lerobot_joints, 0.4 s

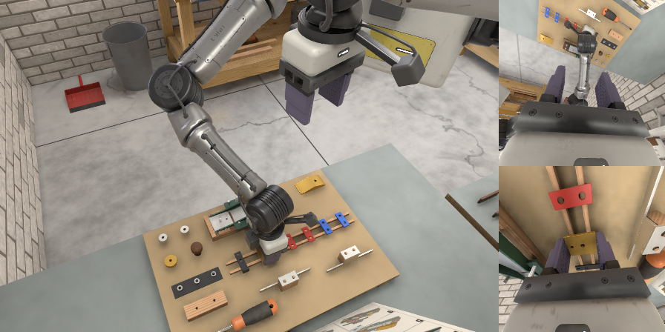R joints 60 22 -97 92 60 -74 -69, 450 -51 42, 0 0 -100, 57 82 0, 45. L joints 118 17 -95 101 117 -89 -29, 439 -1 502, 0 0 -100, 93 -36 0, 52. Torso joints 463. Base. Camera 807 115 808, -56 -33 -76, -52 86 0
{"right_j1.pos": 59.9, "right_j2.pos": 21.8, "right_j3.pos": -96.8, "right_j4.pos": 92.1, "right_j5.pos": 60.2, "right_j6.pos": -74.4, "right_j7.pos": -69.1, "right_grip.pos": 48, "left_j1.pos": 117.9, "left_j2.pos": 17.4, "left_j3.pos": -95.3, "left_j4.pos": 101.0, "left_j5.pos": 116.6, "left_j6.pos": -88.6, "left_j7.pos": -29.2, "left_grip.pos": 55, "t1.pos": 463.0, "forward.pos": 0.0, "left.pos": 0.0, "turn_left.pos": 0.0}

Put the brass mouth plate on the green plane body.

{"right_j1.pos": 60.2, "right_j2.pos": 22.0, "right_j3.pos": -96.4, "right_j4.pos": 92.7, "right_j5.pos": 60.4, "right_j6.pos": -75.0, "right_j7.pos": -68.0, "right_grip.pos": 42, "left_j1.pos": 117.9, "left_j2.pos": 17.4, "left_j3.pos": -95.3, "left_j4.pos": 100.9, "left_j5.pos": 116.6, "left_j6.pos": -88.6, "left_j7.pos": -29.2, "left_grip.pos": 55, "t1.pos": 463.0, "forward.pos": 0.0, "left.pos": 0.1, "turn_left.pos": 0.0}
